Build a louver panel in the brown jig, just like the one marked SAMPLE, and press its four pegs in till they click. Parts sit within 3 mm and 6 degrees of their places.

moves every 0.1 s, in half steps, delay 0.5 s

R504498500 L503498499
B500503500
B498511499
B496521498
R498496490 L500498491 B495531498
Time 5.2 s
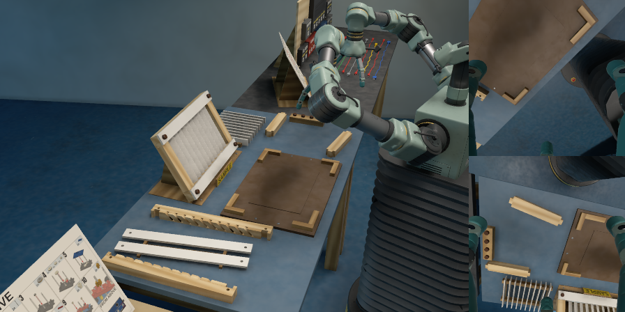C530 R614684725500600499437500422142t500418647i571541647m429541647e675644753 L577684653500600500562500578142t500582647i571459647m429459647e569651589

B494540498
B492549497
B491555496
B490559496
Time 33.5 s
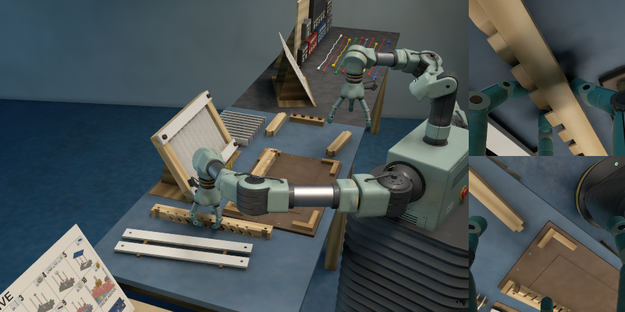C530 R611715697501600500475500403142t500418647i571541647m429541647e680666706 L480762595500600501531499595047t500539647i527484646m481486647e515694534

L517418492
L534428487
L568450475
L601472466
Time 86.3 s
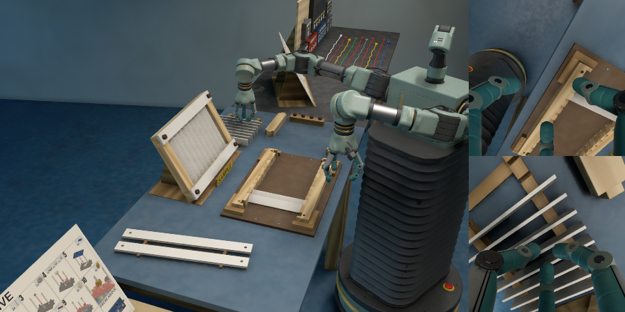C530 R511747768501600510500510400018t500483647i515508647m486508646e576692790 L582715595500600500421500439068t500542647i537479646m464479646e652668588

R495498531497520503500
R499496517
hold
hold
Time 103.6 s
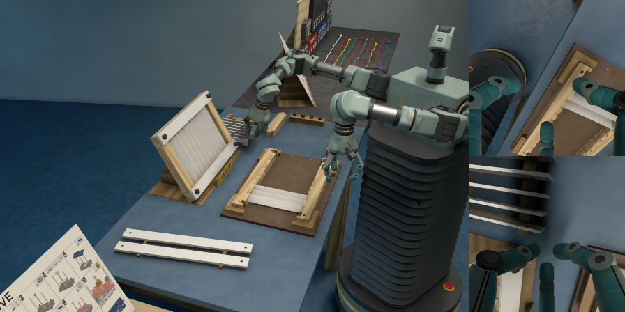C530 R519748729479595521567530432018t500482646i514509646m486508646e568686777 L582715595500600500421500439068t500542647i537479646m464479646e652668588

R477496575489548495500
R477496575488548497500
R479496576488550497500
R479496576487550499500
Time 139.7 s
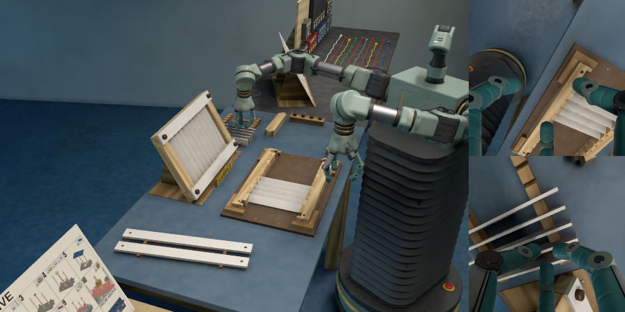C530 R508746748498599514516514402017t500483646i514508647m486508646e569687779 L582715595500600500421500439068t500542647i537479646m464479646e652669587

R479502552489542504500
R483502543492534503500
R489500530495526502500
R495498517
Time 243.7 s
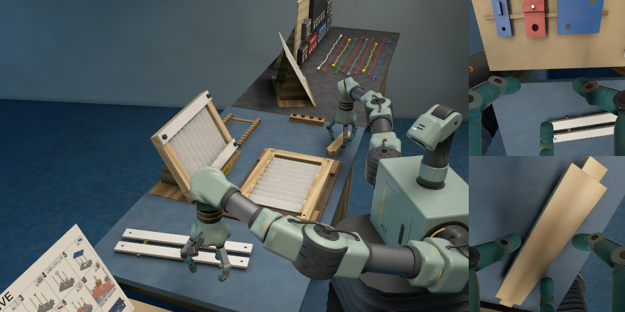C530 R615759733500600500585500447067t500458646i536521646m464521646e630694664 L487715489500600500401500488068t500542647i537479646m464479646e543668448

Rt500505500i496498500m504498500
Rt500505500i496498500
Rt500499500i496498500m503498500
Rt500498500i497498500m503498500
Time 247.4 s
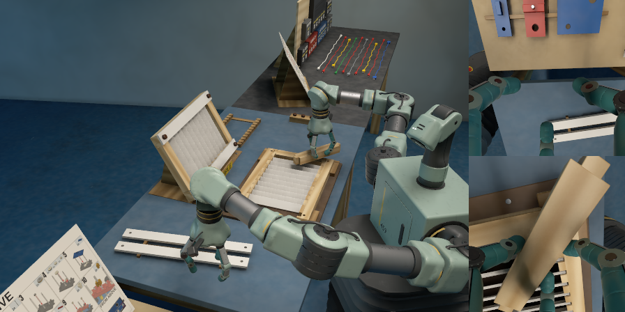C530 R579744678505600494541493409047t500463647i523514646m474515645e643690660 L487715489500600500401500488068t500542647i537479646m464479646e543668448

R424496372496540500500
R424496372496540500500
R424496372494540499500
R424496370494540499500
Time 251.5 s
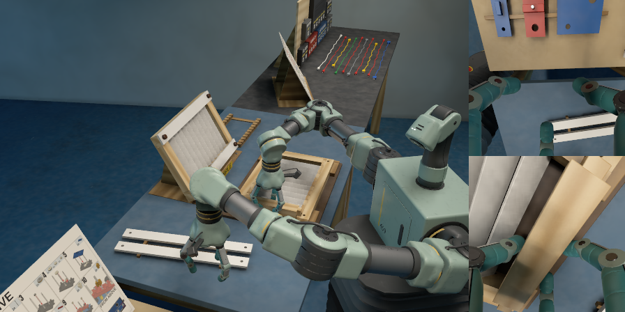C530 R530753606501600501463501407047t500463647i522514646m473515645e575694659 L487715489500600500401500488068t500542647i537479646m464479646e543668448

R502508496
R502514496
R502518496
R503518499
R503518499
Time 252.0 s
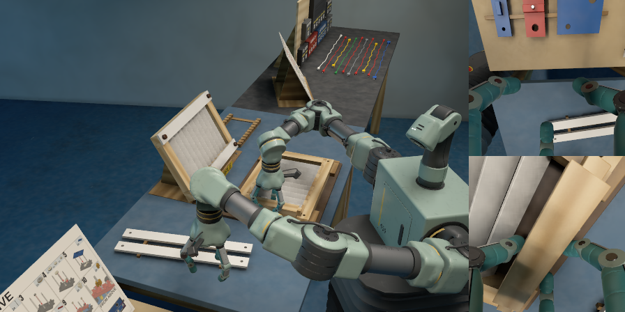C530 R530753606501600502463502407047t500463647i522514646m473515645e575694658 L487715489500600500401500488068t500542647i537479646m464479646e543668448

R503512499
hold
hold
hold
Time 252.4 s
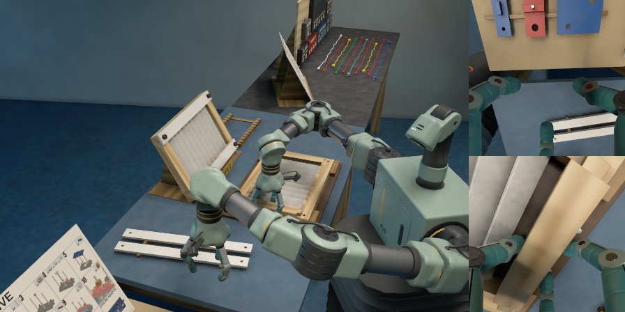C530 R530755605501600502463502407047t500463647i522514646m473515645e575694658 L487715489500600500401500488068t500542647i537479646m464479646e543668448

R502498496t500506498i499496499m500498500
Rt500502500i500498500m500499500
Rt500499500i501500500m499500500
R502494496t500498500i502501500m498501500
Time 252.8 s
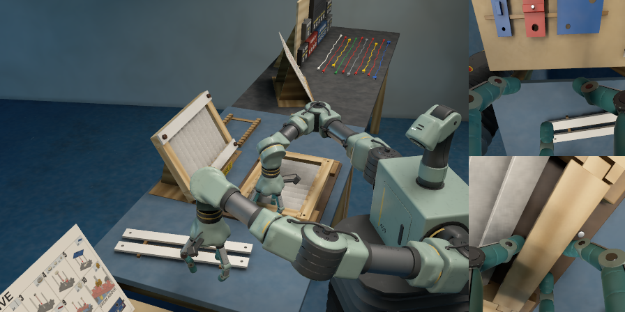C530 R530758605501600502463502407047t500463647i522514646m473515645e575695658 L487715489500600500401500488068t500542647i537479646m464479646e543668448

R502474496t500497500i503502500m496502500
R502452496t500501500i501500500m499500500
R496432494t500496500i505503500m496503500e490476493
R486428487i510505501m495503501e479470488
R462446468500498500500t500498500m495504501
R436472447500494500500t500501499m496503501
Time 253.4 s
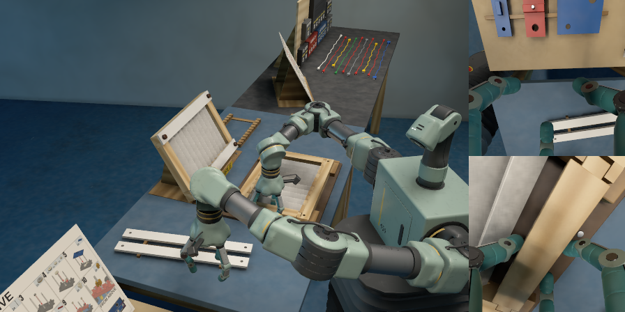C530 R530758605501600502463502407049t500461647i523515646m473515645e574695658 L487715489500600500401500488068t500542647i537479646m464479646e543668448

R412492428500492500500i504501500
R395502416500492500500t500502500
R389506411499492502500t500501500
R388508408499490502500
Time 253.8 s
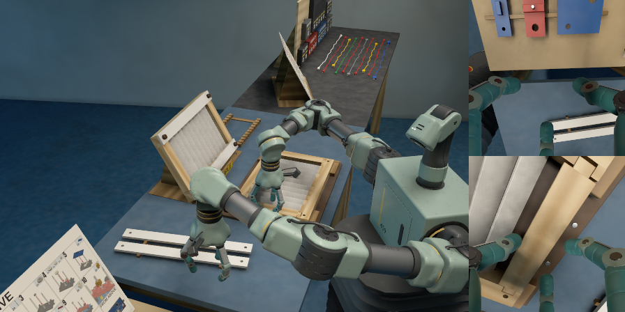C530 R529750604501600502463502407058t500457647i528517646m469518645e573692658 L487715489500600500401500488068t500542647i537479646m464479646e543668448

R388508408499490502500m499500500
R386508408499490502500
R386508408499492502500
R384508407499492502500
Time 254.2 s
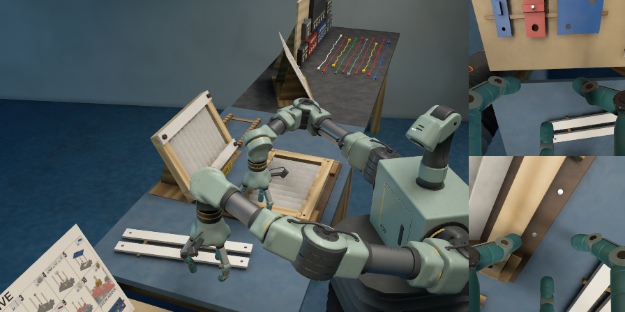C530 R517747595501600502466502406065t500458646i535520647m465520646e560688650 L486715489500600500401500488068t500542647i537479646m464479646e543668448

R386510408498492504500
R386508408498490504500
R390508412498490504500
R395508416
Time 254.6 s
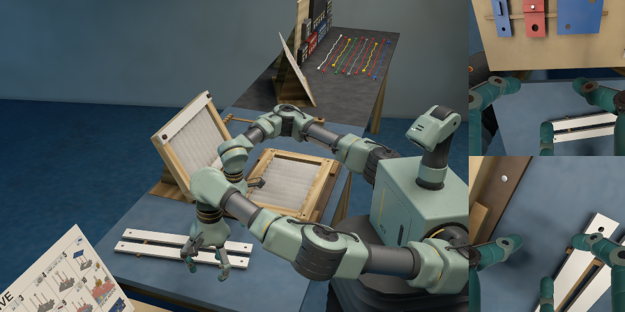C530 R496749580502600501472502404065t500459646i535520647m465520646e539688630 L487715489500600500401500488068t500542647i537479646m464479646e543668448

R412506428501494503500
R431502443501494503500
R459500464
hold
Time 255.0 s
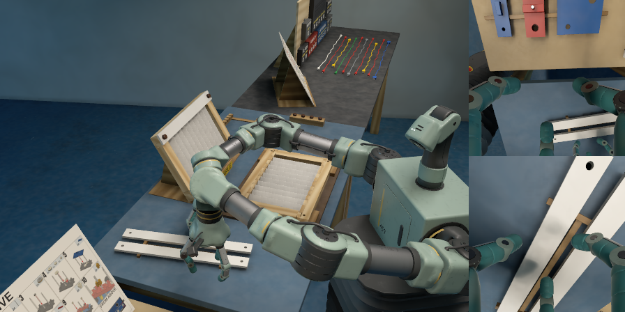C530 R477751566501600500476501403065t500459646i535520647m465520646e527689611 L486715489500600500401500488068t500542647i537479646m464479646e543668448

hold
hold
hold
hold
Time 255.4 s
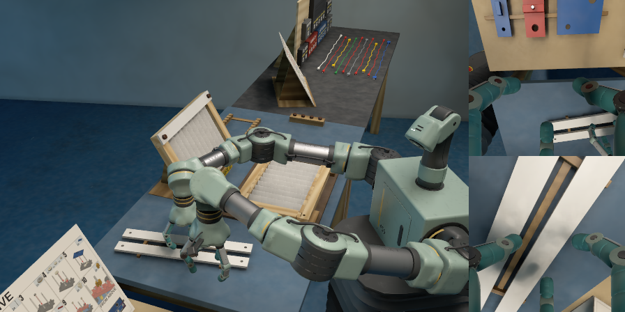C530 R463752556501600500480501402065t500459646i535520647m465520646e522689595 L486715489500600500401500488068t500542647i537479646m464479646e543668448

R503510499
R503524499
R504534500
R504538500
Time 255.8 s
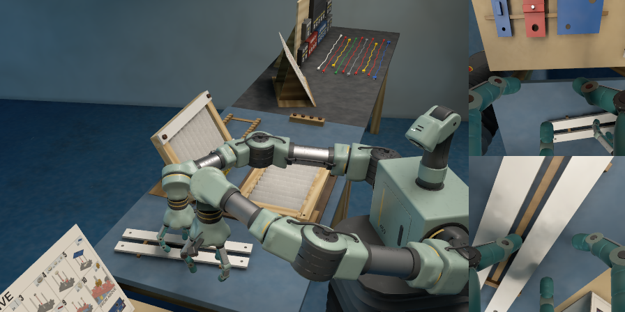C530 R461752554500600501481501402065t500459646i535520647m465520646e521690591 L487715489500600500401500488068t500542647i537479646m464479646e543668448

R504540500
R504536500
R504526500
hold
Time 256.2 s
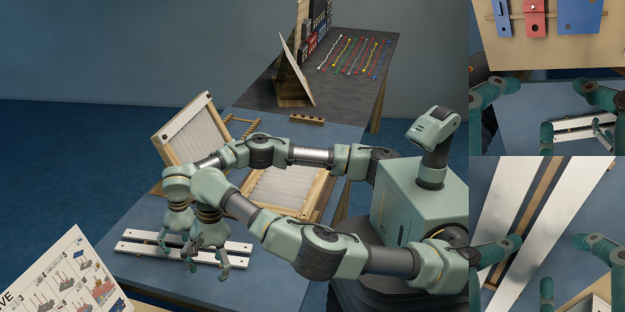C530 R460755554500600501481501402065t500459646i535520647m465520646e521691591 L487715489500600500401500488068t500542647i537479646m464479646e543668448

hold
Rt500504500i496498500m503498500
Rt500505500m504498500
Ri496498500
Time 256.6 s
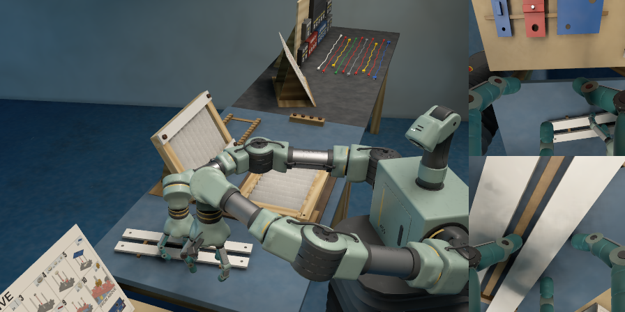C530 R461762554500600501481501402065t500459646i535520647m465520646e521695591 L487715489500600500401500488068t500542647i537479646m464479646e543668448

Rt500505500i496498500m504498500
Rt500505500i496497500m504498500
Rt500499500i496497500m504498500
Rt500499500i496497500m499500500
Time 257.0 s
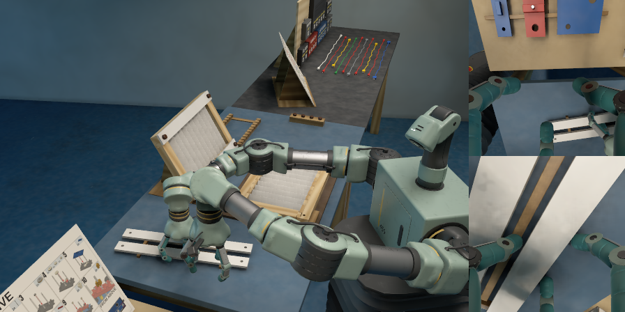C530 R461762554500600501481501402063t500461647i534520647m466520646e521696591 L487715489500600500401500488068t500542647i537479646m464479646e543668448

Ri495497500
Ri499499500m500499500
Rt500505499i496497498m505497499
R504492500t500508498i494495497m509495498
R504472500t500507498
R504448500t500507498
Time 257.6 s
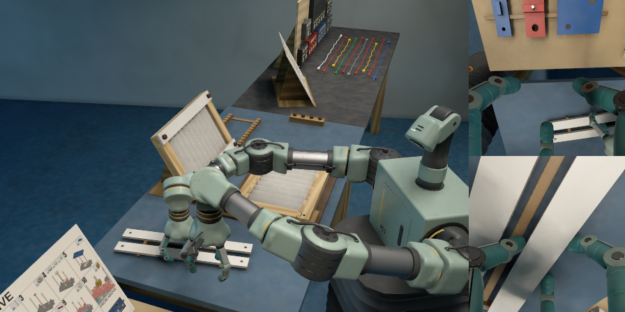C530 R461762554500600501481501402054t500463647i529517647m470518646e521696591 L487715489500600500401500488068t500542647i537479646m464479646e543668448

R503426499i497495499m502496499
R506418501
R513420515500496500500m500495499
R523432532500488500500
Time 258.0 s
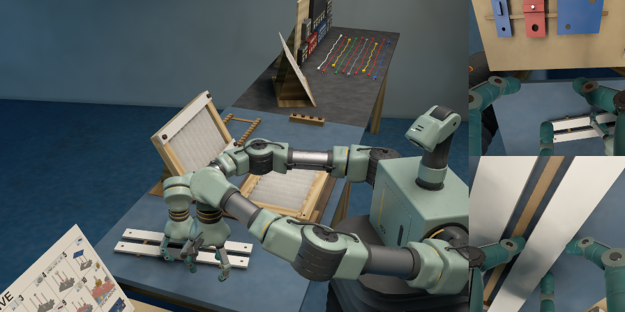C530 R461762554500600501481501402049t500464647i526516646m474517646e521696591 L487715489500600500401500488068t500542647i537479646m464479646e543668448

R540454564500478500500
R553476592500466500500i499494499
R568490613500460500500
R574496625501454498500
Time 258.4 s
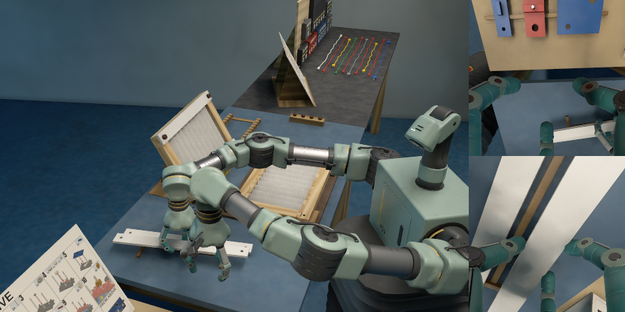C530 R461752554500600500481500402047t500464646i525516646m475516646e521690591 L487715489500600500401500488068t500542647i537479646m464479646e543668448

R576498628501454498500
R576498628501452498500
R576500628499452497500i496497499m504497499
R576500628499452497500
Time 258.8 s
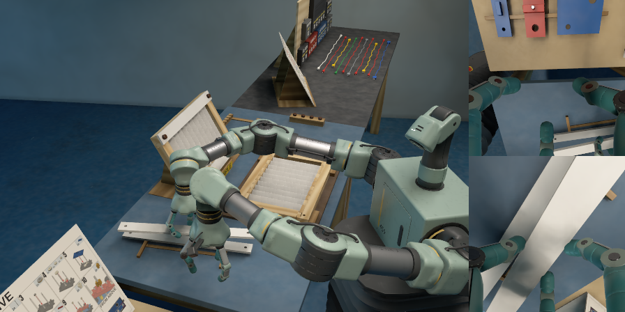C530 R466745564499600500493500400047t500464647i525516646m474516646e524685602 L487715489500600500401500488068t500542647i537479646m464479646e543668448

R578500629501452498500
R578500629500452500500
R578498629500452500500
R576498628501452498500i497495498m502496499
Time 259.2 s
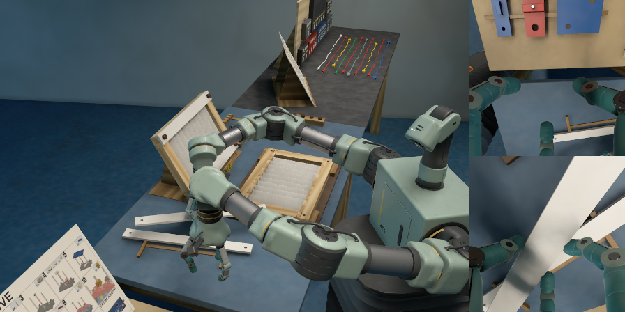C530 R480745587500600500522501402047t500464647i525515646m474516645e538684628 L487715489500600500401500488068t500542647i537479646m464479646e543668448

R576498628501452498500
R576500630501452498500
R576500630500452500500
R576500630500452500500i499495499
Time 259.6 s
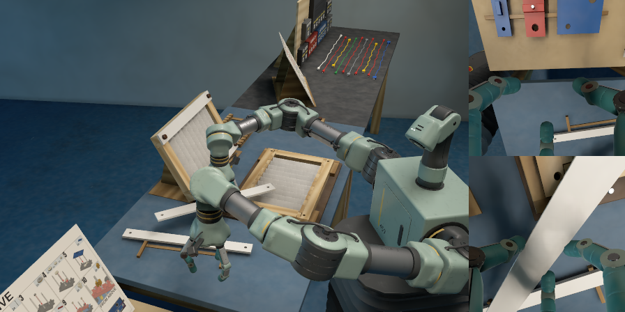C530 R490746605500600500544500410046t500464646i523516646m476516645e549684640 L487715489500600500401500488068t500542647i537479646m464479646e543668448

R576500628500452500500
R576498628503452499500
R574498625503454499500i497496499
R570498619503456499500
